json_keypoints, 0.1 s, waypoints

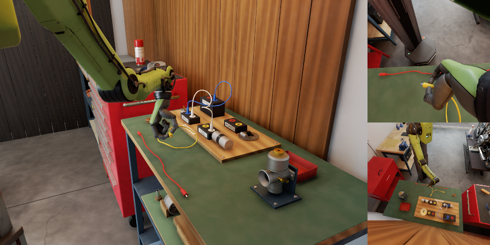R 457 -288 95, -19 -67 -72, -27 74 -62, 0, tips 17 36 105, 18 58 107, 6 45 63, -10 43 55. Base. Camera -404 -584 518, 89 26 -38, 27 -96 -3
{"arm": {"points": [480.1, -207.7, 181.3, 460.1, -295.4, 101.3, 454.6, -280.4, 88.8], "thumb": [17.4, 36.4, 105.4], "index": [18.3, 58.4, 107.4], "middle": [6.5, 45.0, 62.6], "ring": [-10.5, 43.4, 55.3]}, "base": [0.0, 0.0, 0.000]}

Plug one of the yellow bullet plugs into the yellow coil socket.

{"arm": {"points": [481.7, -208.5, 179.8, 461.2, -296.7, 100.3, 455.4, -281.4, 87.6], "thumb": [18.2, 39.8, 104.1], "index": [19.3, 53.7, 105.0], "middle": [6.5, 45.1, 63.2], "ring": [-10.4, 42.8, 55.3]}, "base": [-29.5, -2.2, 0.158]}
